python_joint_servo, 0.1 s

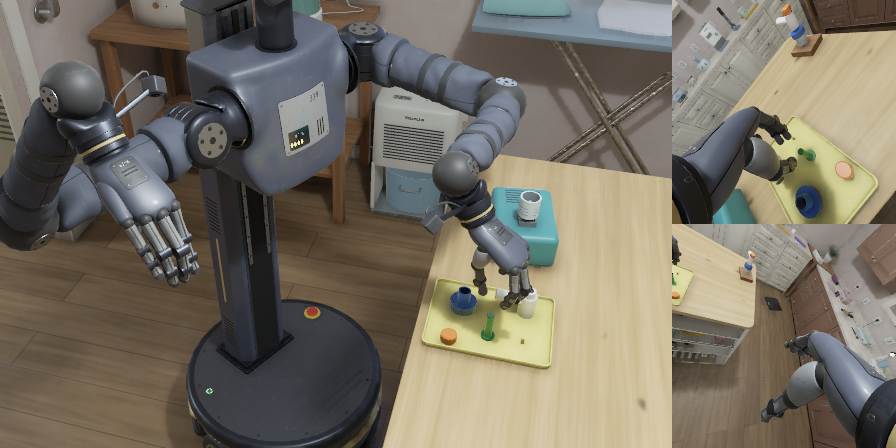R joints 12 89 45 103 93 -110 13, 355 -497 349, 0 0 -100, 100 0 0, 96, tips 15 -12 123, 21 106 124, 4 106 125, -13 107 122, -28 104 102. L joints 88 8 -83 84 50 -90 79, 602 -43 102, 0 1 -100, -99 -11 0, 27, tips 15 -26 124, 24 -68 125, 6 -68 125, -10 -40 66, -21 -39 60. Torso joints 626. Base. Camera 1016 -874 966, -53 57 -62, 73 68 -1
right.servo_j([0.212, 1.552, 0.779, 1.790, 1.630, -1.911, 0.218])
right.gripper.move(0.096)
right.move_thumb(0.015, -0.012, 0.123)
right.move_index(0.021, 0.106, 0.124)
right.move_middle(0.004, 0.106, 0.125)
right.move_ring(-0.013, 0.107, 0.122)
right.move_little(-0.028, 0.104, 0.102)
left.servo_j([1.528, 0.146, -1.450, 1.463, 0.881, -1.575, 1.383])
left.gripper.move(0.027)
left.move_thumb(0.015, -0.026, 0.124)
left.move_index(0.024, -0.068, 0.125)
left.move_middle(0.006, -0.068, 0.125)
left.move_ring(-0.010, -0.040, 0.066)
left.move_little(-0.021, -0.039, 0.060)
torso.move(0.626)
base.move(0.000, 0.000, 0.000)

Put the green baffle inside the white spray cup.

right.servo_j([0.213, 1.551, 0.779, 1.791, 1.631, -1.912, 0.219])
left.servo_j([1.510, 0.134, -1.461, 1.450, 0.860, -1.557, 1.393])
left.move_thumb(0.015, -0.026, 0.125)
left.move_ring(-0.010, -0.041, 0.066)
base.move(0.000, 0.000, -0.001)
